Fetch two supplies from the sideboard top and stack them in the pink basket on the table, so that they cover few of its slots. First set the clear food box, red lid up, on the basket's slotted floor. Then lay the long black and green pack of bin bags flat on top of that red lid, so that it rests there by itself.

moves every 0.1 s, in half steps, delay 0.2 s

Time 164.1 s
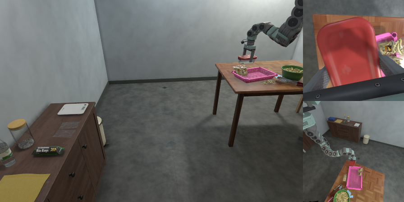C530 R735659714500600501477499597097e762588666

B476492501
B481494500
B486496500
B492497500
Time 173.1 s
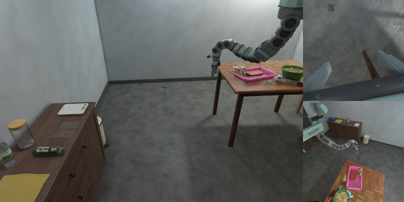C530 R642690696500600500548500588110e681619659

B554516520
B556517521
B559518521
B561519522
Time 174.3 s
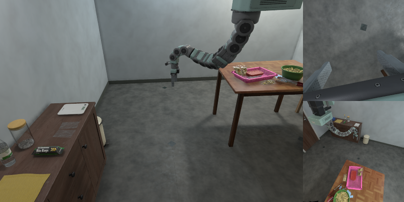C530 R536690655500600500529500596110e583619628

B572522526
B572522526
B572522526
B572522526
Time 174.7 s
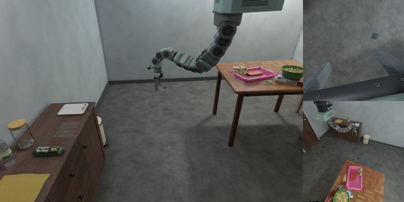C530 R502690637501600500522500598110e555619615

B572523526
B572523527
B571522526
B570521526
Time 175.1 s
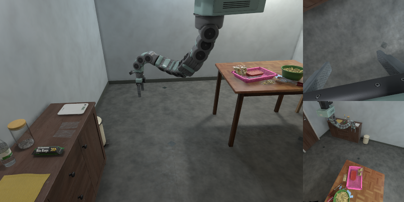C530 R461690609501600500513500599110e511619590

B569521525
B569522525
B568521525
B567520525
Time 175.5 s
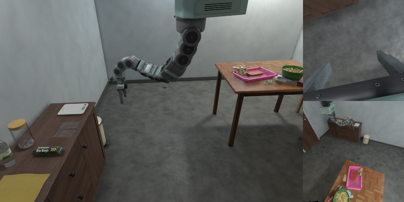C530 R431690586501600500506500600110e487619573

B565520524
B563520523
B561519522
B559518521
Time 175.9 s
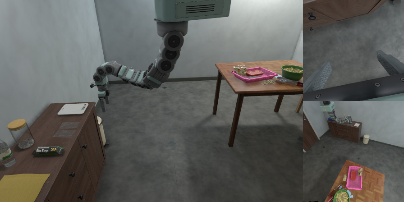C530 R398690555501600500498500600110e451619544

B558517521
B556517520
B553516520
B550516519
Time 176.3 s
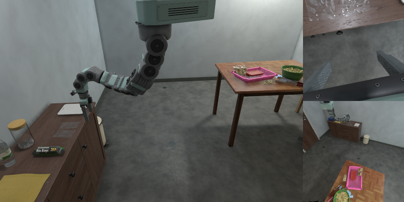C530 R373690530501600500492500600110e427619522

B548515517
B546513516
B543512516
B539512515
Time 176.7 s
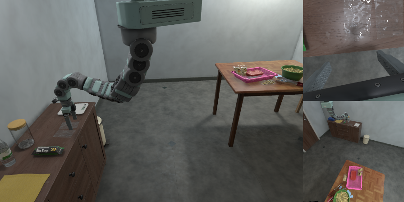C530 R354690507501600500486500599110e408619502

B536511513
B534510512
B531509511
B527508510
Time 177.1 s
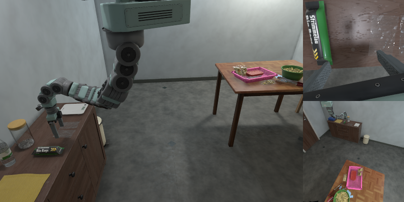C530 R341690489501600500482500598110e395619486

B524507509
B521506507
B517505506
B513504505
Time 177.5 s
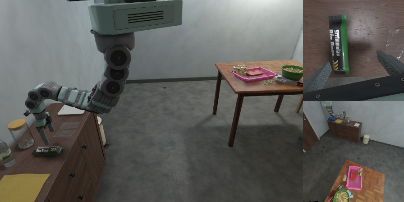C530 R332690476501600500479500598110e386619475

B510503504
B507502503
hold
hold
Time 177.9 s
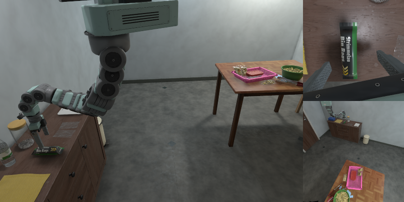C530 R328690471501600500478500598110e382619470

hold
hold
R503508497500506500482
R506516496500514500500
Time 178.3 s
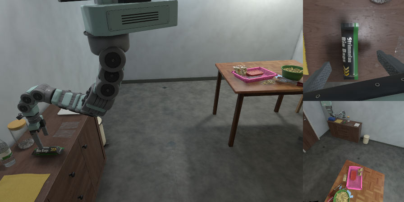C530 R328690471501600500478500598110e382619470

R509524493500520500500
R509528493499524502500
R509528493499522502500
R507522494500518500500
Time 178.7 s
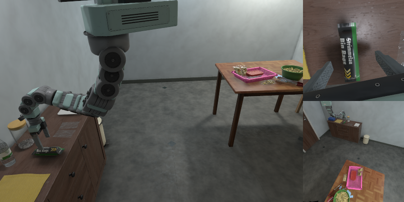C530 R330694470500600500491500600093e384621470

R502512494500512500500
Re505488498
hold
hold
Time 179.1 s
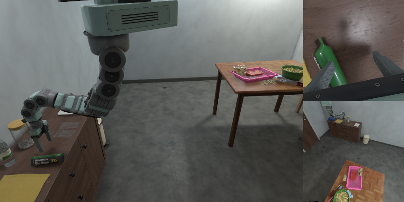C530 R331698469500600500500500600092e385623469

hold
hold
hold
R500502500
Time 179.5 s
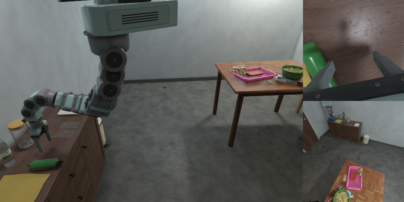C530 R331697469500600500500500600092e385622469

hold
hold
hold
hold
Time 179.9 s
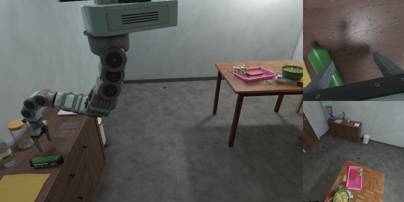C530 R331697469500600500500500600092e385622469

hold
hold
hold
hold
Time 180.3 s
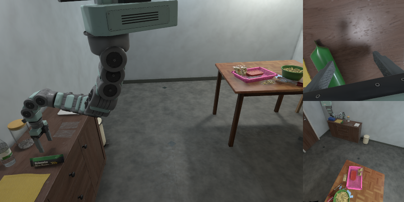C530 R331697469500600500500500600092e385622469

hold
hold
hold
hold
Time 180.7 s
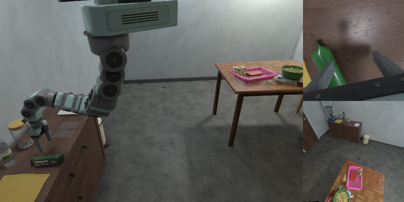C530 R331697469500600500500500600092e385622469

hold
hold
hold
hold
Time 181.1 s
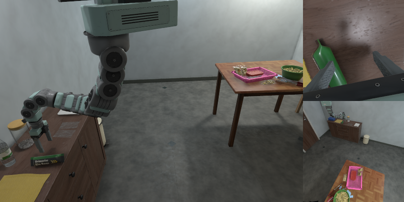C530 R331697469500600500500500600092e385622469

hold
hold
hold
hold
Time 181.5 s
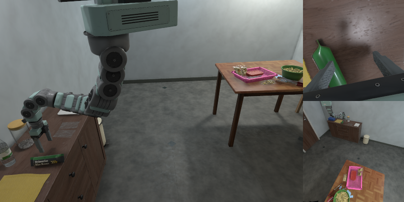C530 R331697469500600500500500600092e385622469

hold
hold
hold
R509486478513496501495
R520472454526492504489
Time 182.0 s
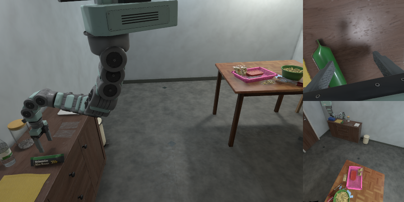C530 R331697469500600500500500600092e385622469

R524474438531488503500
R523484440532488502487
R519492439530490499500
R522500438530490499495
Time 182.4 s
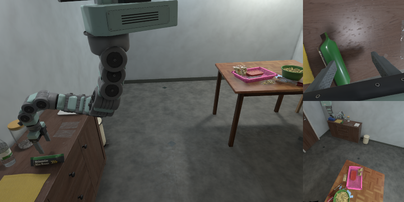C530 R335693460497598517495483598077e389622462

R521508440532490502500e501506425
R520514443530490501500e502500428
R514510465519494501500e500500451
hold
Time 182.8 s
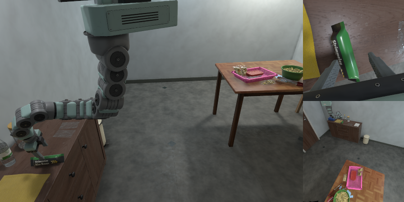C530 R339693448494592539488461591071e389624447

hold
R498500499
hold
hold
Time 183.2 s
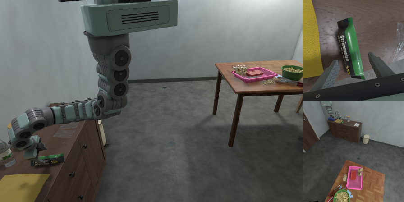C530 R340694445493590544487456589071e389624444

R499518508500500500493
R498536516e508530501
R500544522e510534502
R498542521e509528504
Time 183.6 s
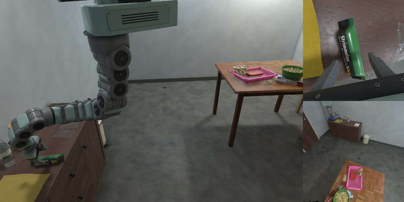C530 R340697445493590544486456589071e390626444

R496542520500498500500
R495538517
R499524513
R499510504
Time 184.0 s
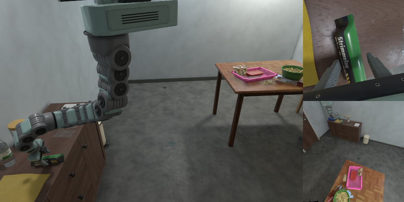C530 R339706450494590544486456589064e391631444

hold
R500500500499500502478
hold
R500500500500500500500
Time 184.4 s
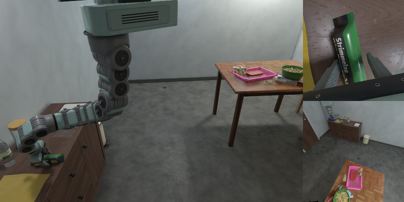C530 R339708451493590544486456589064e392632445

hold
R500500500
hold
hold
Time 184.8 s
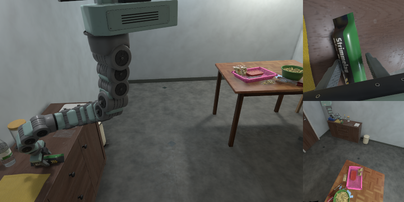C530 R339708451493590543486456589054e391632445

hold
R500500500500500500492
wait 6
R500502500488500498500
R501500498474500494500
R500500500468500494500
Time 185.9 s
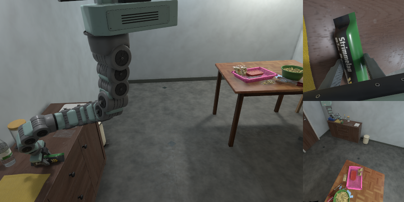C530 R339708451493590543486457589049e391632446

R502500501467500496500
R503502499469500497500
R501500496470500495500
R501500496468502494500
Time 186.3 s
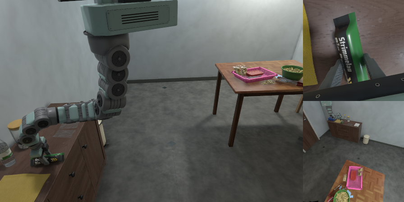C530 R339707451497597522484477596049e392629457

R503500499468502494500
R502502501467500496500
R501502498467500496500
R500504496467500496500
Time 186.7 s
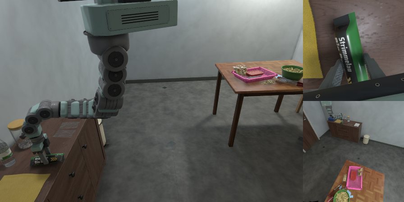C530 R339707450501600500485501599049e392629465

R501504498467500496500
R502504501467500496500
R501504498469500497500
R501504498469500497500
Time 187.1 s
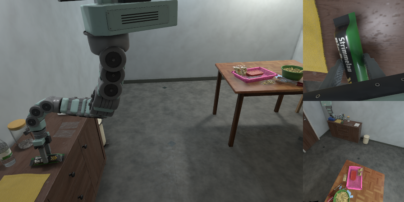C530 R339707450504597478485522596049e391630470

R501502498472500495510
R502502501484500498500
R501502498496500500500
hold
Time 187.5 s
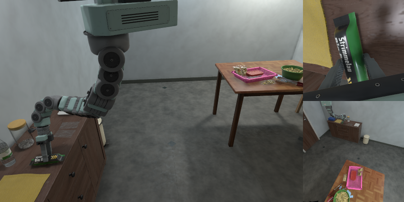C530 R339707450508588454487547587049e386630475

hold
hold
R502500501502500501503
R499504502513500501500
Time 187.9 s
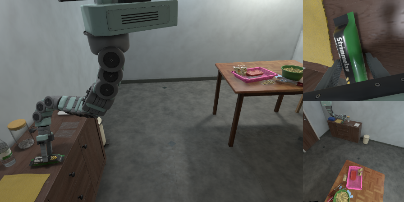C530 R339708450507588454486547587059e387630475

R499508502526500504500
R499508497533500504500
R502508501533500504500
R497506501532500506500
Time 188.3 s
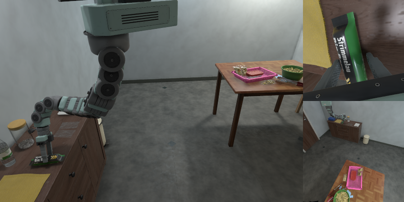C530 R340709450506593465486536592062e389631472

R499506502532500506500
R500506500533500504500
R499506502531500503500
R500504500520500504500
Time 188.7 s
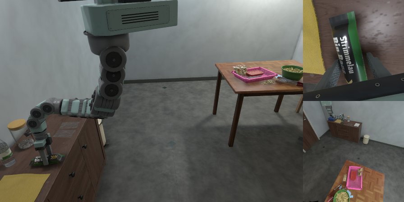C530 R339710450502599485485515598062e392631468

R499500502
hold
hold
R501500498
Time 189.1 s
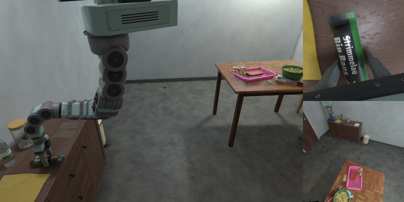C530 R339710451500600500485500599062e392631463

hold
R500500500500500500480
hold
hold
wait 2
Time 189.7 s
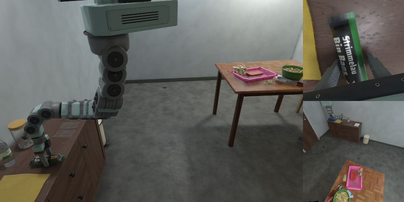C530 R339710450500600500485500599062e392631463

hold
hold
hold
R500500500500500500492
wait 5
R500470500500496500500
R500440500500492500500e495462517
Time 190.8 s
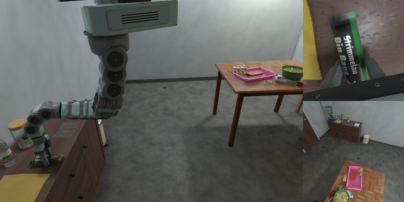C530 R339710450500600500485500599049e392631463

R497430501500480500500
R498442499501468498500
R500454500499466497500
R497464501498470499500
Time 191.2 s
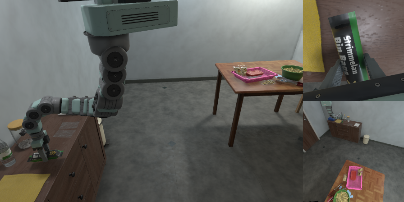C530 R340700450500600500475500597049e392624467

R497478501500482500500
hold
hold
hold
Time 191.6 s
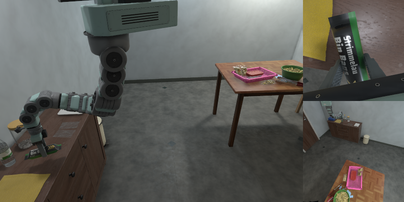C530 R339693450500600500458500591049e391621468

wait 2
B497499499
B493498497
B489497496
B486496495
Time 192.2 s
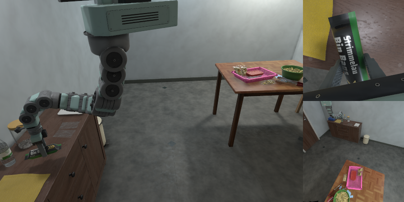C530 R340694451500600500458500591049e392621469

B483495494
B479494493
B476494492
B472493490
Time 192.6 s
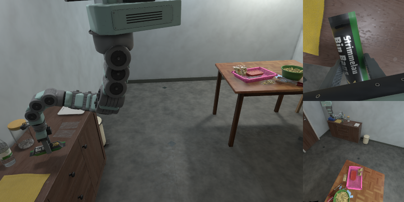C530 R345694459500600500460500592049e397621476

B469492489
B466490488
B463490487
B460489486
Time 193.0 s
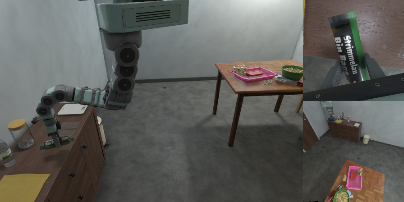C530 R354694472500600500463500593049e408621489

B457488485
B455488484
B452487483
B449486482
